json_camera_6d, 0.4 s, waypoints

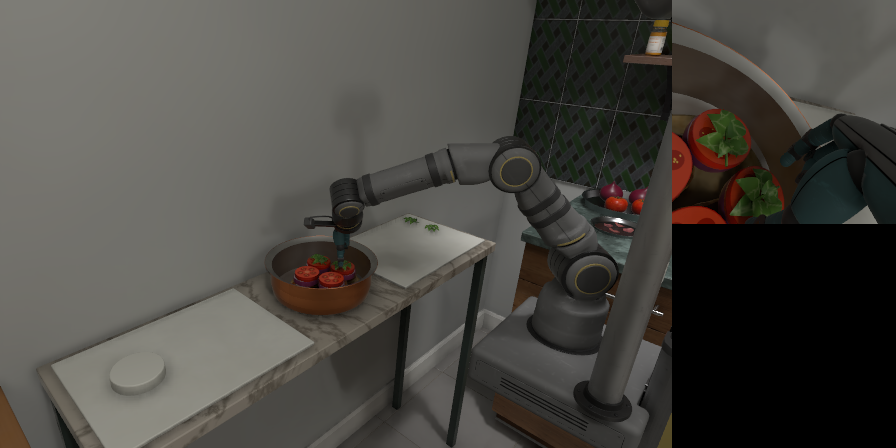R 13 75 1102, -2 91 41, 8 -41 91, 34, tips 12 7 104, 12 71 105, 5 37 62. Base. Camera 586, 2 -92 -40
{"arm": {"position": [0.013, 0.075, 1.102], "rotation": [-0.997, -0.054, 0.062, 0.079, -0.406, 0.910], "gripper": 0.034, "thumb": [0.012, 0.007, 0.104], "index": [0.012, 0.071, 0.105], "middle": [0.005, 0.037, 0.062]}, "base": [0.000, 0.000, 0.000]}

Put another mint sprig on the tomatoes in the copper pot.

{"arm": {"position": [0.084, 0.005, 1.159], "rotation": [-0.988, -0.083, 0.127, 0.150, -0.404, 0.903], "gripper": 0.035, "thumb": [0.012, 0.006, 0.104], "index": [0.013, 0.071, 0.105], "middle": [0.005, 0.037, 0.062]}, "base": [0.000, 0.000, 0.000]}
